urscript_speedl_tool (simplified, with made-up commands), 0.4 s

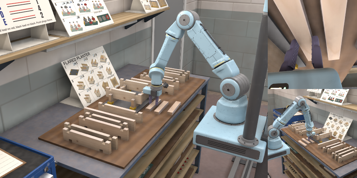R 129 759 1599, 0 100 0, 88 0 -48, 29. Base. Camera 795, 0 39 92, 100 0 0

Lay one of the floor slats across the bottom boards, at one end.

speedl(in_tool([0.000, 0.001, -0.120, 0.00, 0.00, 0.00]), a=5)
rq_move(253)
set_base([0.000, 0.000, 0.000])
